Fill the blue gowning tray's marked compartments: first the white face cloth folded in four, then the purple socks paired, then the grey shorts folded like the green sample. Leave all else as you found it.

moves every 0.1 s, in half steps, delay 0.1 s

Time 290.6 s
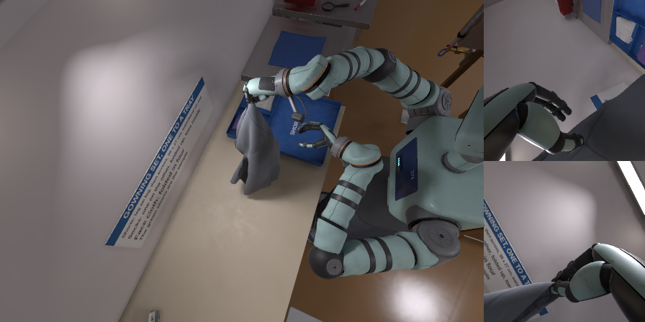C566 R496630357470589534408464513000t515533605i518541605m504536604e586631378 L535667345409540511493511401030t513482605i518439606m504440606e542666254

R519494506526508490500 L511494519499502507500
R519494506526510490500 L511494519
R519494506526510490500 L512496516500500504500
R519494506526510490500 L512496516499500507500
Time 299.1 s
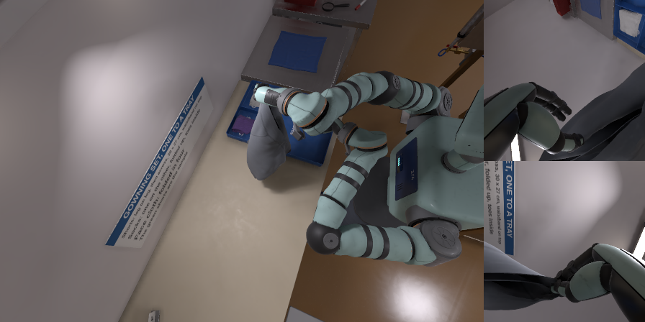C566 R506628362500558582403479515000t515534605i518541605m504536604e586633362 L540665356405529511491508401030t513482605i518439606m504440606e542664267

hold
hold
hold
hold
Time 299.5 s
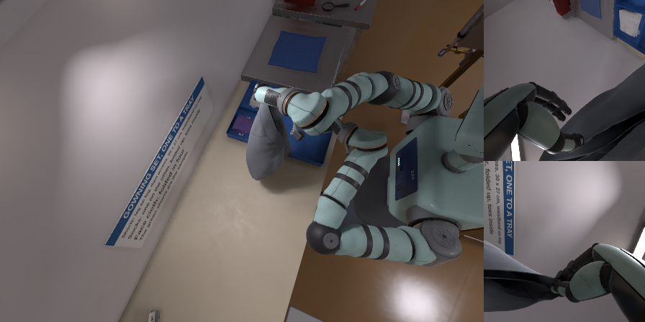C566 R506628362500558582403479515000t515534605i518541605m504536604e586633362 L540665356405529511491508401030t513482605i518439606m504440606e542664267

hold
hold
hold
hold
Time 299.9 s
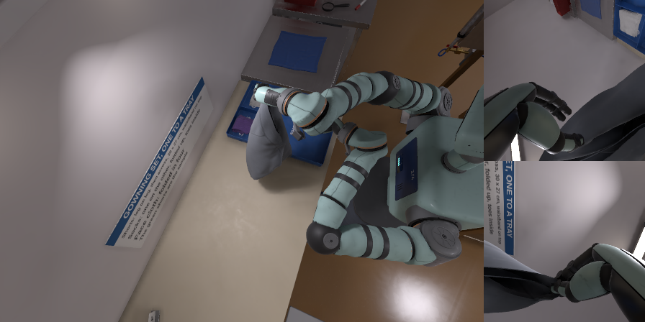C566 R506628362500558582403479515000t515534605i518541605m504536604e586633362 L540665356405529511491508401030t513482605i518439606m504440606e542664267

hold
hold
hold
hold
